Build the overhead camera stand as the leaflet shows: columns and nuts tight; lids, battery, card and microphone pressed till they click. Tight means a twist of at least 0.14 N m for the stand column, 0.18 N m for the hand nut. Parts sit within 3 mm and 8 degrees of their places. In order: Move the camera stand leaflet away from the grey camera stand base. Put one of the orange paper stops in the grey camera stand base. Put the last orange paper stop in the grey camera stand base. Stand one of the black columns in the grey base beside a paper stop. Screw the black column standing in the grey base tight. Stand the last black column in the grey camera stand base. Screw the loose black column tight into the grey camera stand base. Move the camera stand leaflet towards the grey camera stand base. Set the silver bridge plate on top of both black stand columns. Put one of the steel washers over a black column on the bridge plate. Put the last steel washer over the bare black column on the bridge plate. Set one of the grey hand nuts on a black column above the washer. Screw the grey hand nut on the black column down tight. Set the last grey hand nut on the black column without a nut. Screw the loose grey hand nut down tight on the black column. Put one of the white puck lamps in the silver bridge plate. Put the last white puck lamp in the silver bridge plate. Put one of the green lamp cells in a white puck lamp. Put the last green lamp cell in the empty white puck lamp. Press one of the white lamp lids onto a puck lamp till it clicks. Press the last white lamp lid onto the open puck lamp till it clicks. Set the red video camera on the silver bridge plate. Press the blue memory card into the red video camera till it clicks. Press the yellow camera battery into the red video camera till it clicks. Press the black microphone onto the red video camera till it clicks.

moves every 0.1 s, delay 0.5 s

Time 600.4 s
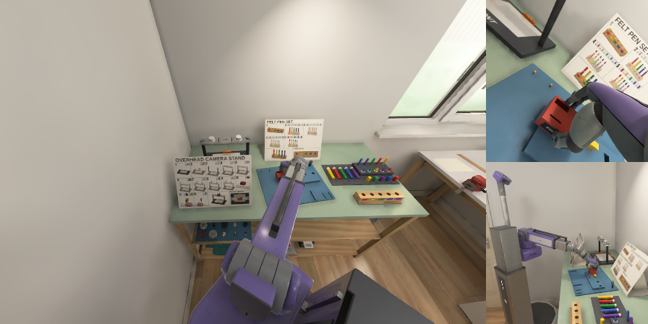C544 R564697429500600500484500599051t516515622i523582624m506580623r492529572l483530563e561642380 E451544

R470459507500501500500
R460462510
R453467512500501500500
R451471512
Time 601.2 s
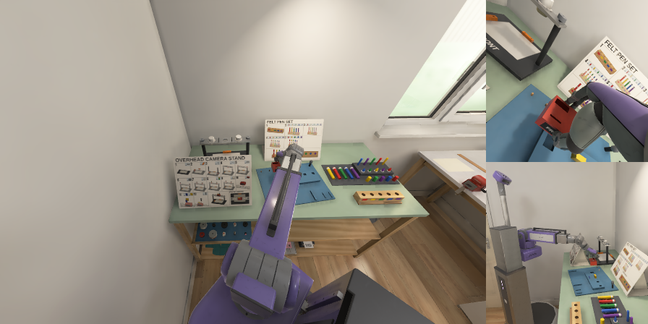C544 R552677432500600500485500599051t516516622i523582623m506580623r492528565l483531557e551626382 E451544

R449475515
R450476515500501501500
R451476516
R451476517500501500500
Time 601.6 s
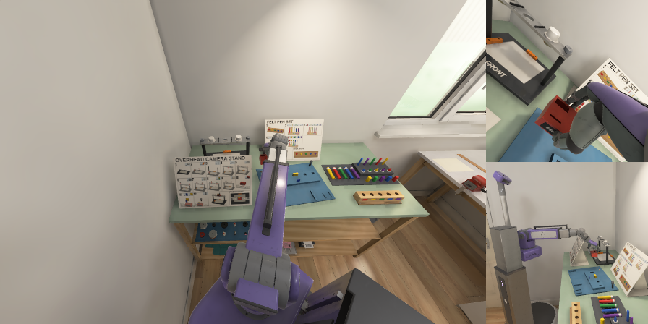C544 R533666437500600500486500599051t516516622i523582623m506580623r492528565l483531557e534617386 E451544

R451475518
R452475520
R454475524501501501500
R456476527
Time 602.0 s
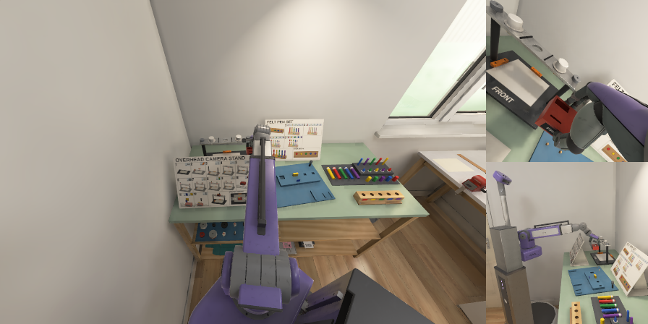C544 R512657443500600500488500599051t515515622i523582624m506581623r493529564l483531557e517609391 E451544

R459477533
R464482536500501500500
R473498532
R480512524
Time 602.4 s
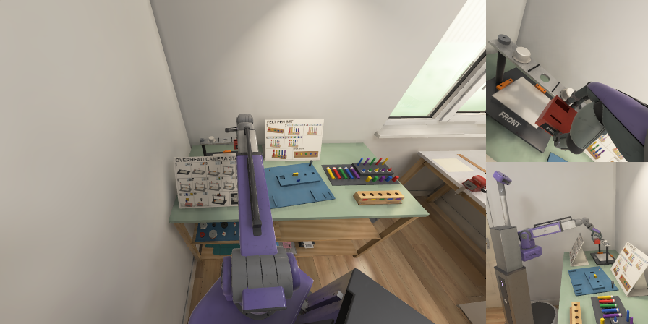C544 R492647451501600500489501599051t515516622i523582624m506581623r493529564l483531557e500601399 E451544

R489520512501500501500
R497519502
R501511498
hold
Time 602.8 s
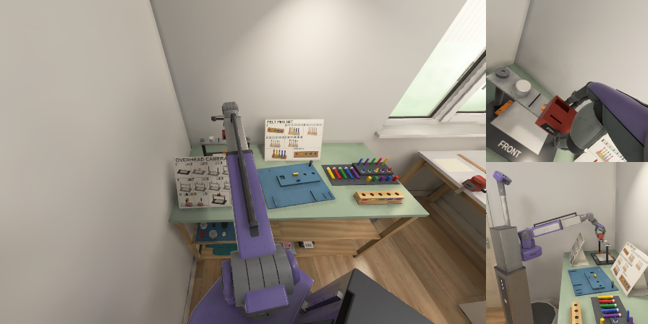C544 R476638464500600499490501600051t515516622i523582624m506581623r493529564l483531557e486593413 E451544

hold
hold
hold
hold
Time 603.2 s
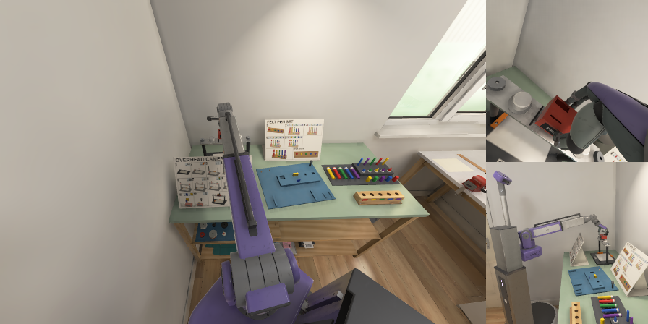C544 R470645471500600500491500600051t515516622i523582624m506581623r493529564l483531557e481599419 E451544

R501498499t501524494i499493500m500482495r499500498
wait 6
R500499498
R500500498
R499501498500499500500
R500503499
R500504499
R501504499
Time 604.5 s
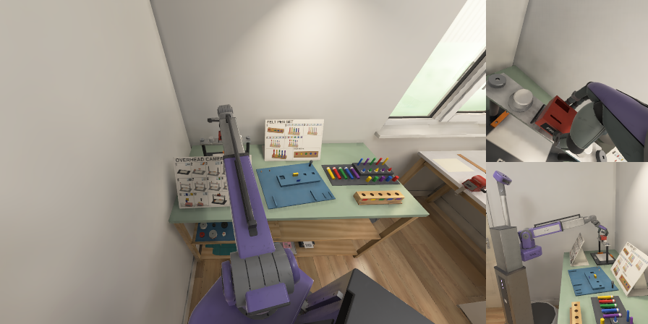C544 R470646471500600500491500600051t515515622i523582623m506581623r492529564l483531557e481600419 E451544

R500504499
R500505499
R500505499
R500504499
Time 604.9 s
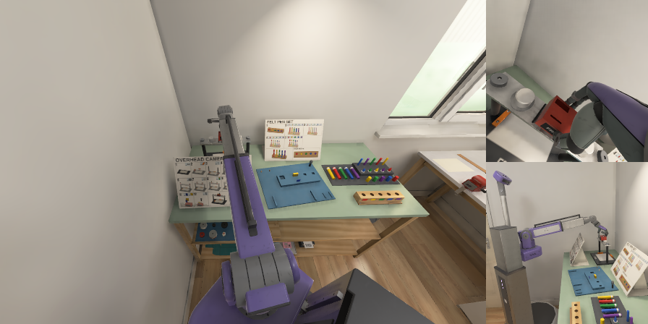C544 R470647470500600500490500599051t515515622i523582623m506581623r492529564l483531557e481601418 E451544

R501503499
hold
hold
R500499499
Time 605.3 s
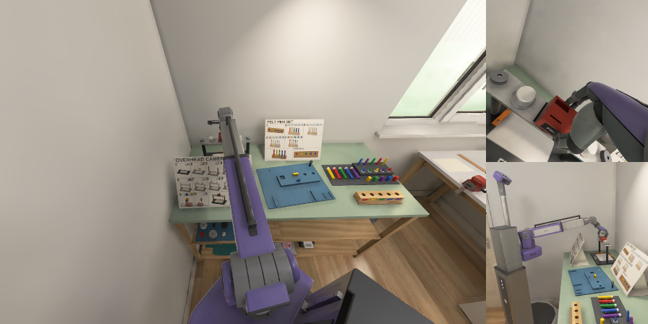C544 R470650470500600500490500599051t515515622i523582623m506581623r492529564l483531557e481603418 E451544

hold
hold
hold
Rt501518496i500495500m500486497r500500499
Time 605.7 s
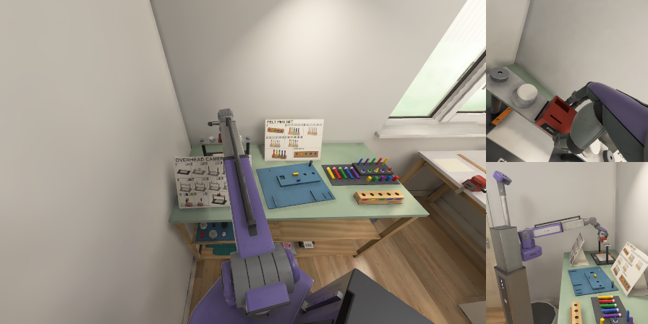C544 R470651470500600500490500599052t515515622i523582623m506581623r492529564l483531557e481604418 E451544

Rt500506499i500498500m500495499l500500501
Rt500499500i500501500m500501500r499500500l499500500
Rr499500500l501500500
Ri500501500m500501500r500500499l501500500
Rt500499500i500501500r501500500
Rt500497500i500503500m500502500
Rt500491500i500507499m500508500r500500503l500500502
Rt500493500i500507499m500507500r499499505l500500508
Ri501505499m500504500r499502509l500500506
R501497499r499502507l499501509
R501483499i501500500r500501504
R501471499i500499500r500501503l500501503
R500476499i500498500r500501503l500501502
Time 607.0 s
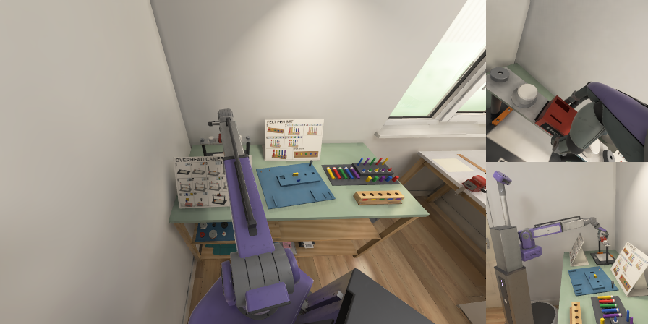C544 R470651470500600500490500599066t515508622i523589623m506588623r492528566l483531558e481604418 E451544

R500489499l500501502
Rl500501503
hold
hold
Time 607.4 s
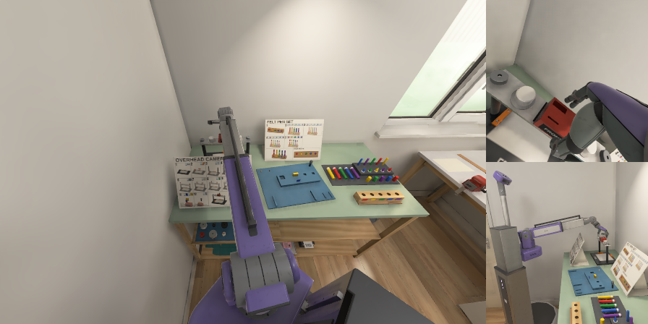C544 R470647470500600500490500599071t515505622i524592622m506590623r492530575l482531567e481602418 E451544

R510489495t500503500i500492501m500497500
R521480491t500507500i500489501m500493500
R536486484500499500500t500510500i500487500m500490500
R547501480t500510500i500490500m500489500
R553513477500499500500t500507500i500492500m500489500
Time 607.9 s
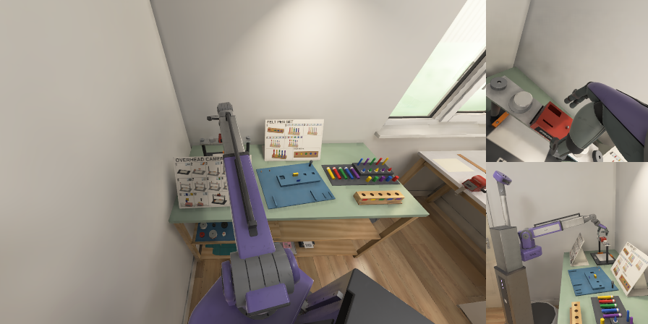C544 R470643470500600500490500599070t515505622i524590622m506590623r492531578l482532570e481597418 E451544

R553519477t500505500i500492500m500489500
R551522478t500505500i500493500m500490500
R552522478500499500500t500506500i500493500m500494500
R551522478t500507500i500495500m500494500
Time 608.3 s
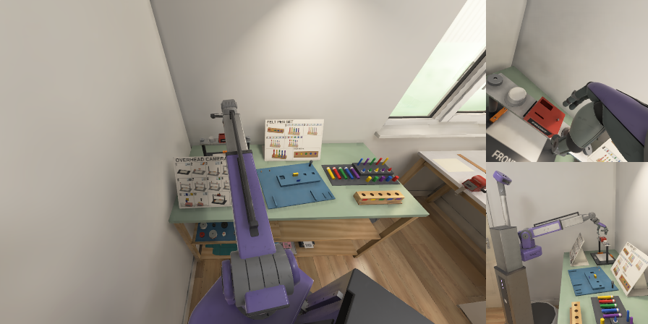C544 R478638467500600500489500599055t515511622i524579623m506583623r492531578l482532570e488593415 E451544

R550522479t500509500
R551523479t500503499i500496499m500497499
R551523478499499499500t501511497i499493499m500493498r500500497l501500499
R551522478t500502500i500501500m501500500r499500500l500500501
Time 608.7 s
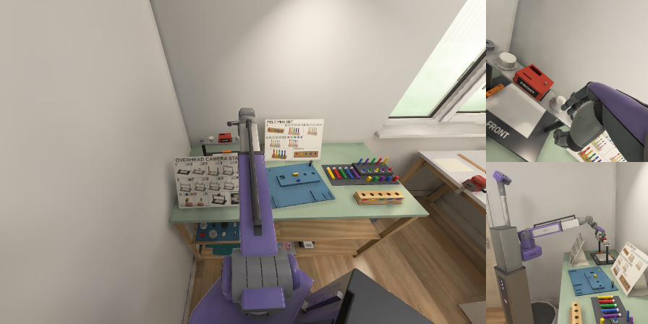C544 R499645458500600500488500599034t515520622i524569623m506569623r492531578l482532570e506600406 E451544

R551523478t500501500i500501500m501500500l500500501
R550523478500499500500t500508498i499497499m500497499r500499498l501500499
R550523478t500500501i500501500m500502500r501500500l501500501
R551522478
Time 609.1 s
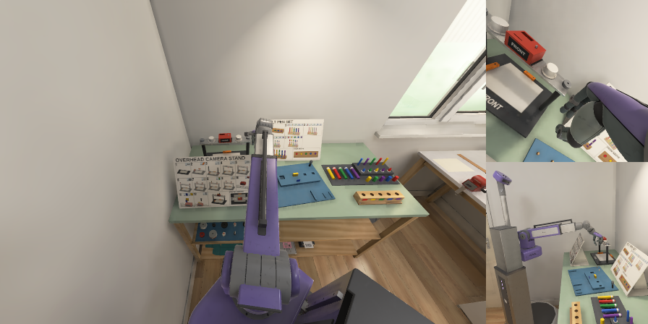C544 R520655449499600501487499599020t515528622i524563623m506563623r492531578l482532570e524608397 E451544

R550522479r500501501
R550522479500499499500
R550523478
R550523478
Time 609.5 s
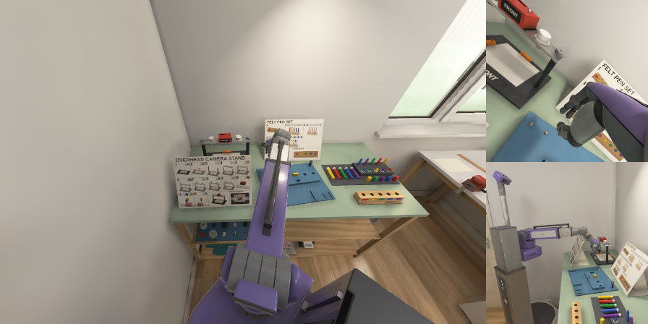C544 R541665440499600500486500599012t515533621i523560622m507561622r491531578l482532570e541616389 E451544

R549523479
R545523481499499499500
R538524484
R524523489
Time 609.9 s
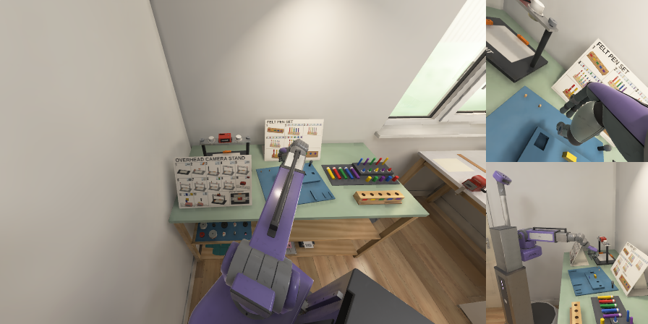C544 R561674432499600501485499599016t515532622i524563623m507563622r492532579l482532570e559624382 E451544

R510520495
R501512499
hold
hold
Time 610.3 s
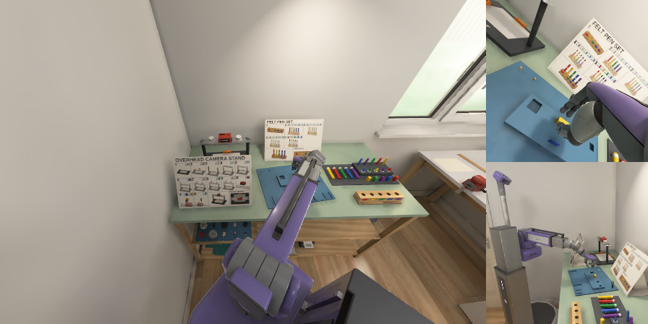C544 R581684423499600501483499599017t515532622i524563623m507564622r492532579l482532570e575632375 E451544

hold
hold
hold
R498499500
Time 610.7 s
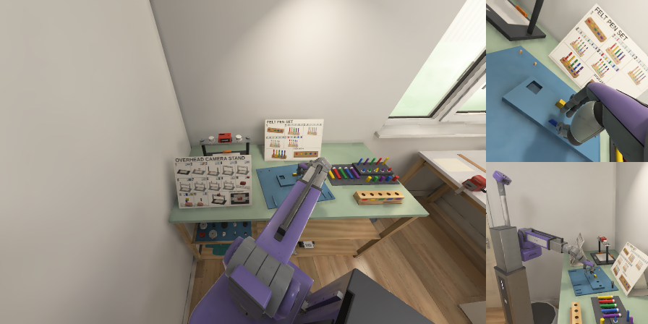C544 R588692420500600500483500599017t515532622i524563623m507564622r492532579l482532570e581639374 E451544

hold
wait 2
R499508500
R499515500
R499517500
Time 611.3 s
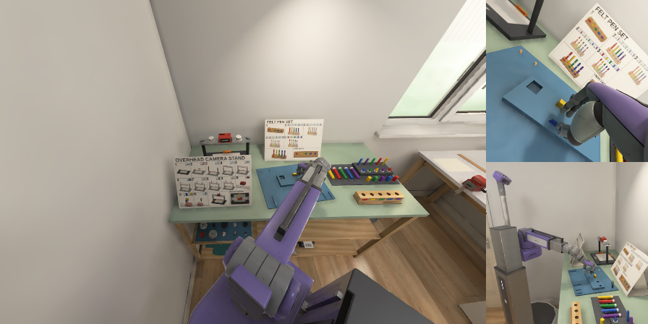C544 R588692420500600500483500599017t515532622i524563623m507564622r492532579l482532570e581639374 E451544

R499514500
R499508499
hold
hold
R500499500
